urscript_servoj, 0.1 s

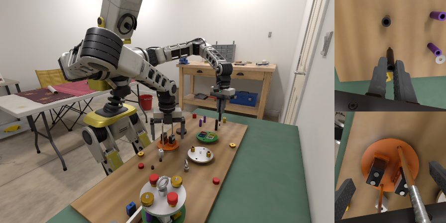R joints 105 18 -122 114 -87 60 -36, 345 -49 62, 0 0 -100, 80 60 0, 110. L joints 109 47 -124 96 -79 69 -63, 468 261 100, 0 0 -100, -96 28 0, 11. Torso joints 377. Base. Camera 704 -578 424, -52 77 -36, 83 55 -2
servoj([1.8299, 0.3174, -2.1247, 1.9942, -1.5245, 1.0449, -0.6230]) # right
rq_move(0) # right
servoj([1.8952, 0.8284, -2.1657, 1.6779, -1.3792, 1.2031, -1.1042]) # left
rq_move(229) # left
set_torso([0.377])
set_base([0.000, 0.000, 0.0000])

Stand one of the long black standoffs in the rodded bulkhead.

servoj([1.9312, 0.3878, -2.0660, 2.0362, -1.4102, 1.1142, -0.7124]) # right
servoj([1.9696, 0.8015, -2.1319, 1.7557, -1.3388, 1.2678, -1.0125]) # left
rq_move(255) # left
set_base([0.000, 0.000, 0.0001])
